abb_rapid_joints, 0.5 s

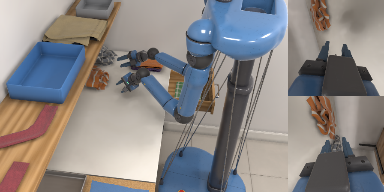R joints 10 -4 107 23 -39 -116, 608 -254 891, 91 9 -40, 39 6 92, 39. L joints -32 2 109 -8 -66 -79, 530 -35 868, 66 -26 -71, -66 26 -71, 43. Torso joints 646. Base. Camera -32 1510 2083, 21 -76 -62, -96 -28 2
T_ROB_R: MoveAbsJ [10.1,-4.0,106.7,23.0,-39.2,-115.8], vmax, fine, tool0;
T_ROB_R: g_MoveTo 39.5;
T_ROB_L: MoveAbsJ [-32.3,1.9,108.7,-8.0,-66.3,-79.2], vmax, fine, tool0;
T_ROB_L: g_MoveTo 43.0;
Set_torso [646.3];
Set_base [0.0,0.0,0.0];

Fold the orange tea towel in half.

T_ROB_R: MoveAbsJ [15.3,3.2,96.4,45.9,-45.6,-145.8], vmax, fine, tool0;
T_ROB_R: g_MoveTo 32.1;
T_ROB_L: MoveAbsJ [-31.6,3.4,107.4,-7.4,-68.0,-80.2], vmax, fine, tool0;
Set_base [-0.2,-0.1,0.0];
